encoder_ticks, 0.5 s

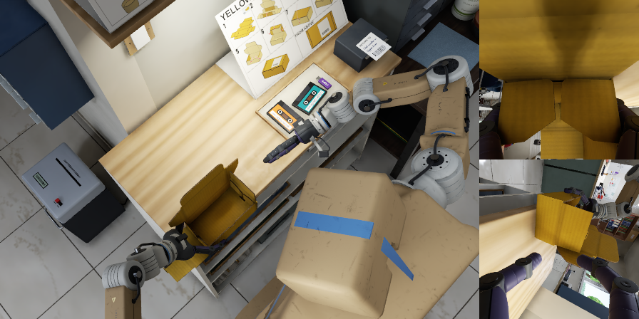R joints 64 65 -96 107 -8 26 41, 387 -162 108, 23 91 -35, -15 39 91, 44, tips 0 -30 146, 0 30 146. L joints 50 37 -63 88 -55 10 -55, 390 82 23, 0 -79 -61, 100 0 0, 99, tips 0 58 147, 0 -57 148. Torso joints 482. Base. Camera -8 224 1347, 33 -24 -91, -69 -72 -6
2781,2787,952,3263,1956,2338,2515,44,0,-30,146,0,30,146,2620,2470,1327,3047,1426,2163,1426,99,0,58,147,0,-57,148,482,0,0,2048

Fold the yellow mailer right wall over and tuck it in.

2636,2666,956,3117,2089,2400,2459,35,0,-30,146,0,30,146,2620,2470,1326,3046,1426,2163,1426,83,0,38,147,0,-28,147,482,0,0,2048
